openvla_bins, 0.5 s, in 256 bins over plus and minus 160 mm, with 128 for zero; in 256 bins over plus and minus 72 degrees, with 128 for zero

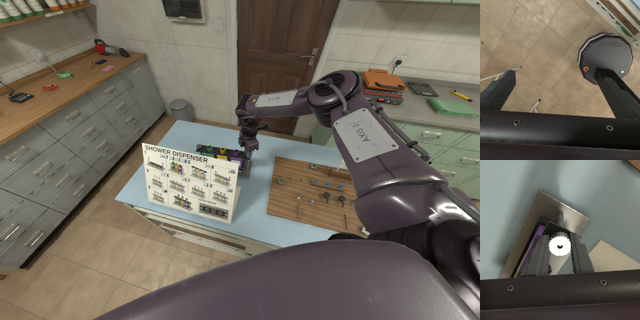R 40 -33 794, 0 61 79, 38 73 -57, 24. L -542 149 253, 0 62 79, 95 -24 18, 110. Base. Head -17 52. Camera 750, 0 -61 -79

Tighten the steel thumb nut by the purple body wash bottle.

128 128 128 128 193 211 0 128 128 128 128 128 128 255 128 128 128 128 128
